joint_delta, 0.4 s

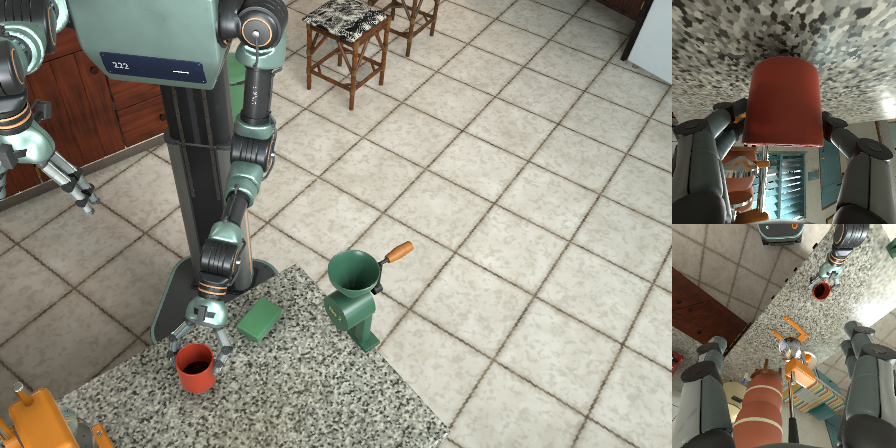R joints 106 -22 11 7 -116 -66, 624 2 1442, 0 0 -100, 0 100 0, 126, tips 0 -75 146, 12 74 147, -12 74 147. L joints 5 -5 85 3 -45 -101, 618 182 951, 72 -10 -69, 14 99 0, 72, tips 0 46 145, 12 -44 147, -12 -43 147. Torso joints 906. Camera 1259 516 2170, -67 -5 -74, -12 99 4

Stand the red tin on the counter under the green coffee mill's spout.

R499500500500500500500 L464509541346497724485t500482498i500515499m500514499
